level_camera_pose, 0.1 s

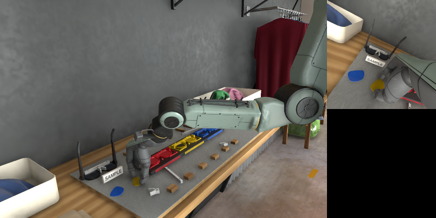R -106 405 697, -12 99 -9, -62 0 79, 21, tips 19 28 149, 20 84 150, 8 52 90, -13 48 80. Base. Camera 436, -1 26 97, 100 5 0
R473601424488599491438500579021t500500500i500500500m500500500r500500500 B500500500

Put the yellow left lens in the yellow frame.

R473602424488599491438500579019t500503500i500498500
